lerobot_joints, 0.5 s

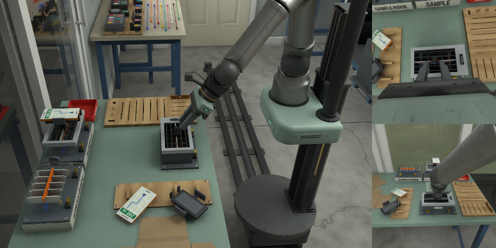R joints -69 22 -32 117 -36 20 72, 497 290 970, 59 0 -81, 2 -100 1, 29. Torso joints 488. Base. Camera 571 1276 1674, -7 -81 -58, -100 8 1
{"j1.pos": -68.7, "j2.pos": 21.8, "j3.pos": -32.0, "j4.pos": 117.2, "j5.pos": -36.4, "j6.pos": 19.6, "j7.pos": 72.3, "grip.pos": 26, "t1.pos": 487.6, "forward.pos": 0.0, "left.pos": 0.0, "turn_left.pos": 0.0}

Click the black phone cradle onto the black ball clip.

{"j1.pos": -52.6, "j2.pos": 25.2, "j3.pos": -9.6, "j4.pos": 103.7, "j5.pos": -26.4, "j6.pos": 33.4, "j7.pos": 31.0, "grip.pos": 43, "t1.pos": 487.5, "forward.pos": 0.0, "left.pos": 0.0, "turn_left.pos": 0.0}
